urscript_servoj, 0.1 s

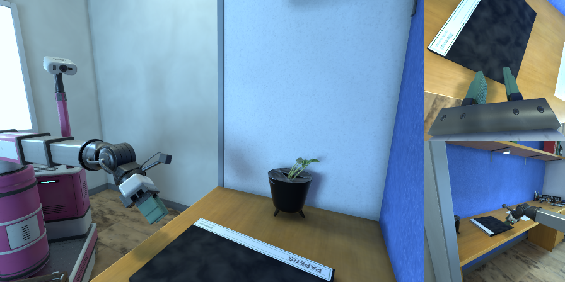R joints -45 93 164 162 -1 -46 143, 654 700 847, 54 50 -68, 84 -28 46, 33. Camera 1153 705 1128, -95 25 -20, 26 97 -1
servoj([-0.7780, 1.6317, 0.164, 0.162, -0.0248, -0.8039, 2.5040])
rq_move(165)

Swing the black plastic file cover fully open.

servoj([-0.8028, 1.5967, 0.161, 0.159, -0.0803, -0.7100, 2.2123])
